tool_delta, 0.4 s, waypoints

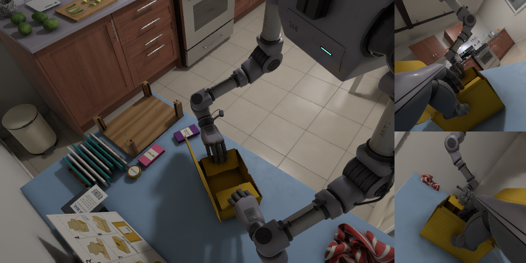R 42 902 594, 17 85 -50, 27 -53 -80, 34, tips 15 23 125, 23 72 126, 5 72 126, -13 71 122, -33 71 110. L 109 888 390, -19 83 53, 25 56 -79, 34, tips 15 -23 125, 23 -72 126, 5 -73 126, -13 -71 122, -33 -71 109. Base. Camera 963, -5 78 63, 100 6 0

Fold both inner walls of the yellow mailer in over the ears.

R501499498499500500494t500501500i500495499m500495499r500499500l500500500 L501501503499500500482t500500500i499506499m500512498r500500500l500500500 B500500500
